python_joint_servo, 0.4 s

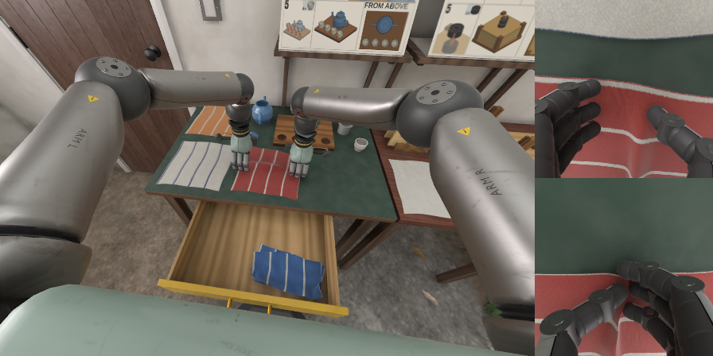R joints 99 0 -124 59 -65 25 -26, 633 -44 798, -2 0 -100, -100 5 2, 1, tips 0 -6 142, 23 3 143, 0 13 146, -23 4 144. L joints 100 16 -122 65 -68 21 -44, 643 168 811, -2 1 -100, 100 -8 -2, 44, tips 0 31 145, 23 -30 147, 0 -30 146, -23 -30 147. Torso joints 654. Base. Camera 130 10 1374, 62 8 -78, 13 -99 0
right.servo_j([1.719, 0.006, -2.168, 1.028, -1.128, 0.441, -0.450])
right.gripper.move(0.001)
right.move_thumb(0.000, -0.006, 0.142)
right.move_index(0.023, 0.003, 0.143)
right.move_middle(0.000, 0.013, 0.146)
right.move_ring(-0.023, 0.004, 0.144)
left.servo_j([1.742, 0.277, -2.127, 1.138, -1.187, 0.370, -0.767])
left.gripper.move(0.044)
left.move_thumb(0.000, 0.031, 0.145)
left.move_index(0.023, -0.030, 0.147)
left.move_middle(0.000, -0.030, 0.146)
left.move_ring(-0.023, -0.030, 0.147)
torso.move(0.654)
base.move(0.000, 0.000, 0.000)

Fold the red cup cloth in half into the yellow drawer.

right.servo_j([1.713, 0.004, -2.170, 1.025, -1.122, 0.436, -0.449])
right.gripper.move(0.000)
right.move_thumb(0.000, 0.002, 0.138)
right.move_middle(0.000, 0.003, 0.144)
right.move_ring(-0.023, 0.003, 0.143)
left.servo_j([1.736, 0.283, -2.148, 1.139, -1.152, 0.369, -0.852])
left.gripper.move(0.047)
left.move_thumb(0.000, 0.033, 0.145)
left.move_index(0.023, -0.032, 0.146)
left.move_middle(0.000, -0.032, 0.146)
left.move_ring(-0.023, -0.032, 0.147)
